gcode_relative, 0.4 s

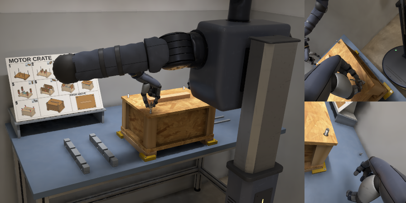R 604 -277 163, 0 0 -100, 71 70 0, 26, tips 15 18 124, 15 75 125, 6 44 74, -10 40 66, -21 39 59. L 328 154 240, 0 0 -100, 16 99 0, 5, tips 15 -32 124, 16 -59 126, 6 -45 63, -10 -43 56, -22 -42 51. Base. Camera -809 801 737, 81 -47 -35, -48 -87 4

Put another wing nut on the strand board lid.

T1 G91 G1 X0.0 Y0.0 Z0.0 A0.0 B0.0 C0.0 S25.7
T2 G91 G1 X0.7 Y-0.5 Z-3.1 A-0.2 B0.3 C0.0 S0.0
